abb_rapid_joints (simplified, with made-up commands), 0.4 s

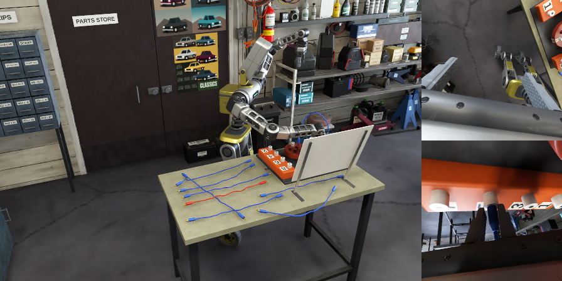R joints 67 21 -68 60 88 -60 -40, 605 -40 105, 21 57 -80, -94 35 0, 21. L joints -4 134 34 83 135 -115 19, 325 360 520, 0 0 -100, 0 -100 0, 110. Torso joints 478. Base. Camera 787 -2089 1151, -39 80 -45, 91 42 -4
T_ROB_R: MoveAbsJ [67.1,20.7,-68.1,60.2,88.2,-60.3,-40.2], v10, fine, tool0;
T_ROB_R: g_MoveTo 20.5;
T_ROB_L: MoveAbsJ [-3.7,133.5,33.9,83.5,135.2,-115.2,19.3], v10, fine, tool0;
T_ROB_L: g_MoveTo 110.0;
Set_torso [478.2];
Set_base [0.0,0.0,0.0];

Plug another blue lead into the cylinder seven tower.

T_ROB_R: MoveAbsJ [68.5,26.1,-66.4,66.4,89.0,-63.6,-38.5], v150, fine, tool0;
Set_base [-0.2,0.0,0.0];
